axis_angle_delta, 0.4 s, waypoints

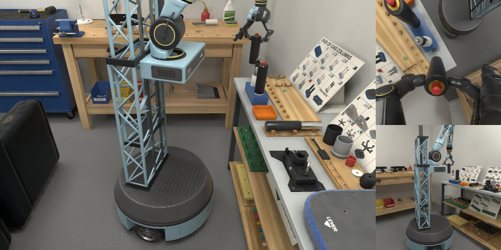R 413 405 1030, 0 -1 -100, -96 28 0, 43, tips 0 -37 160, 30 106 172, 0 29 159, -30 100 175. Base. Camera 493 -1124 1450, -24 80 -55, 96 29 1

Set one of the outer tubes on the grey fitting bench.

position: -1.1 3.4 -9.5; rotation: 0.78 -0.62 0.06 0.6; gripper: 2.8; thumb: 0.0 1.2 -0.5; middle: 0.0 -2.0 -0.9; ring: 0.0 0.0 0.0
base: 0.0 0.0 0.0
